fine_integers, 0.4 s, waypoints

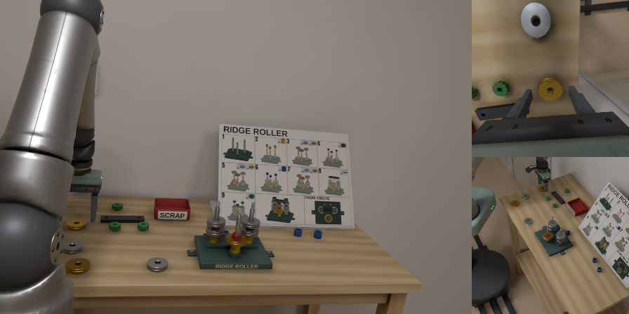R 372 349 870, 0 0 -100, -72 69 0, 69. Base. Camera -213 -494 1319, 81 53 -25, 57 -81 12
37238,34926,86973,12270,-28899,-15,6869,0,0,0

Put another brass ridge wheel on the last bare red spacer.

37210,34906,85471,12267,-28905,-18,6869,7,-3,0
